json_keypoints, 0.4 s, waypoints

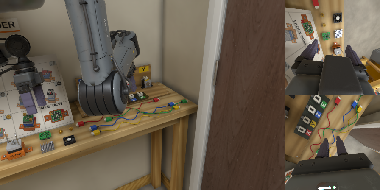R 336 -267 129, 23 -23 -95, -16 -97 20, 27. L 131 20 136, -17 -20 -97, -92 -33 23, 94. Base. Camera -428 -457 479, 88 16 -44, 16 -99 -2
{"right": {"points": [308.5, -239.7, 243.1, 339.3, -244.7, 124.9, 332.0, -289.9, 134.1]}, "left": {"points": [151.4, 43.7, 252.4, 78.9, 1.6, 149.3, 183.5, 38.9, 123.5]}, "base": [0.0, 0.0, 0.000]}

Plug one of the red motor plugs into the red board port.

{"right": {"points": [386.8, -207.0, 244.7, 438.2, -222.8, 134.9, 412.8, -261.8, 138.5]}, "left": {"points": [151.5, 43.8, 252.2, 78.9, 1.7, 149.3, 183.4, 39.0, 123.4]}, "base": [-0.1, 0.0, 0.000]}
